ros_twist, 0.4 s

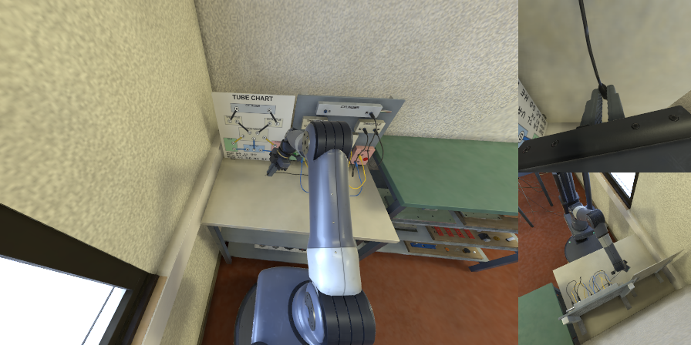R 597 170 830, -16 41 -90, -90 -44 -5, 11. Camera 20 162 1486, 66 7 -75, 11 -99 0

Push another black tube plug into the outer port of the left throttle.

twist: {linear: {x: -0.080, y: 0.171, z: 0.146}, angular: {x: 0.05, y: 0.08, z: -0.81}}
gripper: {position: 0.000}
